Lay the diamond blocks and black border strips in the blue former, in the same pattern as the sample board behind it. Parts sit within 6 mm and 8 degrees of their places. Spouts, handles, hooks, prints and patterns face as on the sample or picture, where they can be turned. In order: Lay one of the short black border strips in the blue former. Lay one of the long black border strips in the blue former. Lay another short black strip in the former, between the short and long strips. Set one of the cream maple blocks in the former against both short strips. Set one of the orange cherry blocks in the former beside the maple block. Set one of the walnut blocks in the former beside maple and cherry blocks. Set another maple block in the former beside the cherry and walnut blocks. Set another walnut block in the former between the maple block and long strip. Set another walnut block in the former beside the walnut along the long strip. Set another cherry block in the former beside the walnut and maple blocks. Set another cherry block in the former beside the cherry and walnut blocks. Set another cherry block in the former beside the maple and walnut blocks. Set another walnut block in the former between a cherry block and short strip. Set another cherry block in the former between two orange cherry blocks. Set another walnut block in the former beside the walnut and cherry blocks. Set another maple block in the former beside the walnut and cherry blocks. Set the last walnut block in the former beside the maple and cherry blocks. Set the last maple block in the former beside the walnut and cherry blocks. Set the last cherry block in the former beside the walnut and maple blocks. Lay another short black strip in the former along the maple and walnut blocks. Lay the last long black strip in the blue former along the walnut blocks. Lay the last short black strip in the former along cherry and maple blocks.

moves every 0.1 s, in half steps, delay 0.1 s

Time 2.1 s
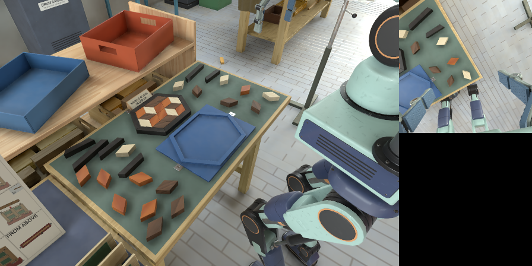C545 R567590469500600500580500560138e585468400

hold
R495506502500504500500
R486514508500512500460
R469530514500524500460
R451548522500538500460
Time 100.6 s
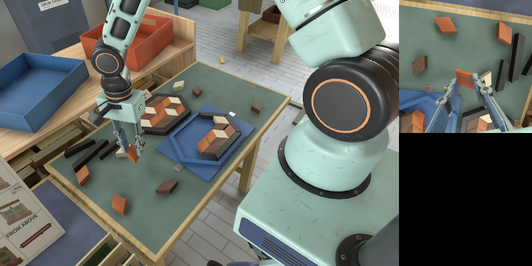C545 R463635379500600500404500529033e513492375

R610500576501522498500
R608500575501522498500
R608502575500522500500
R608502575500522500500
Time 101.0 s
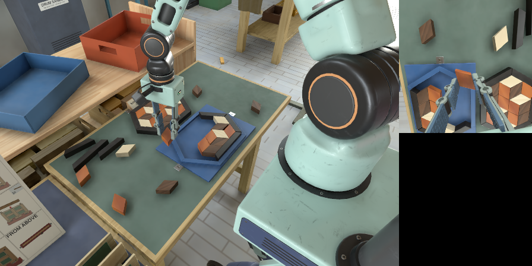C545 R487635395500600500411500545033e529488381

R605504574501522498500
R592508563501520498500
R573512551501516498500
R552510537501510498500
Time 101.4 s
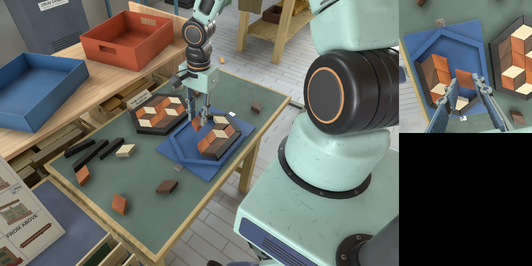C545 R508637409500600500419500558033e543490386

R532506523500506500500
R515502510
hold
hold
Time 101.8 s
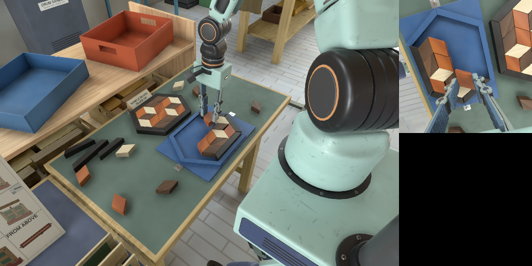C545 R514638414500600499421500561033e546490387

R498500499
hold
R501504498
R501510496
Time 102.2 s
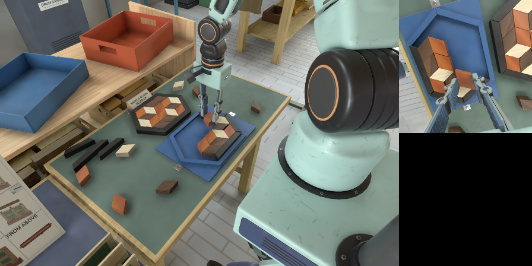C545 R514638413500600500421500561033e546491388

R501514498
R502514501
R506512502
R512510502
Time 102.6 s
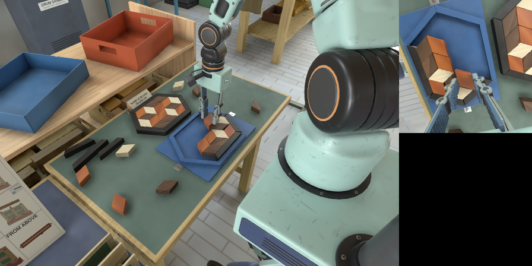C545 R515641413500600500421500561033e545492389

R512510502
R508512501
R504510501
R500506500502500501510
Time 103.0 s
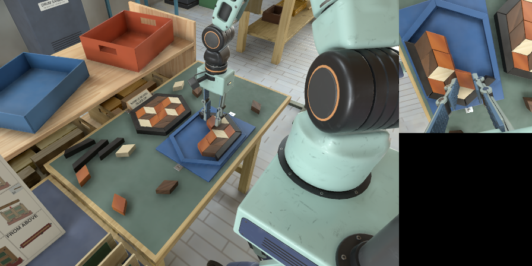C545 R517644414500600500421500561033e545494390

R498502499502500501506
hold
hold
hold
